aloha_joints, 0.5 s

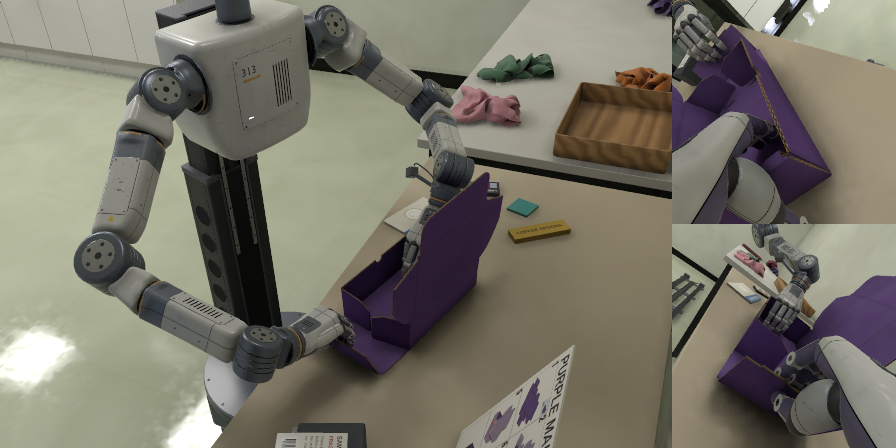R joints 36 48 -48 74 125 -73 -95, 498 -218 59, -2 45 -89, -6 89 45, 0, tips 18 46 120, 25 57 124, 5 58 124, -13 58 122, -27 59 110. L joints 30 42 -51 102 74 -63 -50, 450 120 17, 6 1 -100, -3 100 1, 96, tips 15 13 123, 21 -105 124, 4 -107 125, -13 -107 121, -28 -103 103. Torso joints 721. Base. Camera 1185 -814 964, -60 56 -57, 71 70 -7
[0.531, 0.728, -0.887, 1.788, 1.284, -1.100, -0.869, 1.00, 0.015, 0.013, 0.123, 0.021, -0.105, 0.124, 0.004, -0.107, 0.125, -0.013, -0.107, 0.121, -0.028, -0.103, 0.103, 0.633, 0.841, -0.839, 1.297, 2.180, -1.283, -1.655, 0.00, 0.018, 0.046, 0.120, 0.025, 0.057, 0.124, 0.005, 0.058, 0.124, -0.013, 0.058, 0.122, -0.027, 0.059, 0.110, 0.721, 0.000, 0.000, 0.000]

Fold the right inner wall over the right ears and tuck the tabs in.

[0.546, 0.710, -0.923, 1.756, 1.232, -1.142, -0.844, 0.92, 0.015, 0.012, 0.123, 0.021, -0.106, 0.124, 0.005, -0.085, 0.128, -0.013, -0.106, 0.122, -0.028, -0.104, 0.102, 0.694, 0.870, -0.886, 1.417, 2.068, -1.235, -1.498, 0.00, 0.020, 0.074, 0.103, 0.020, 0.036, 0.114, 0.004, 0.047, 0.119, -0.012, 0.054, 0.120, -0.027, 0.057, 0.109, 0.720, 0.000, 0.000, 0.000]
